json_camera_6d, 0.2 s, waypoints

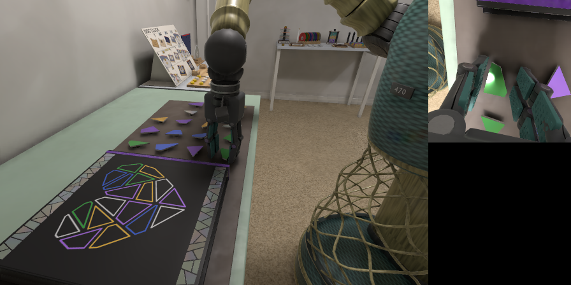R 24 18 573, 0 87 49, -92 -20 35, 43. Camera 1110, 0 -87 -50
{"arm": {"position": [0.024, 0.018, 0.573], "rotation": [-0.398, 0.453, -0.797, -0.917, -0.195, 0.347], "gripper": 0.043}}

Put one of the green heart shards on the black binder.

{"arm": {"position": [0.024, 0.017, 0.571], "rotation": [-0.399, 0.450, -0.799, -0.917, -0.197, 0.347], "gripper": 0.028}}
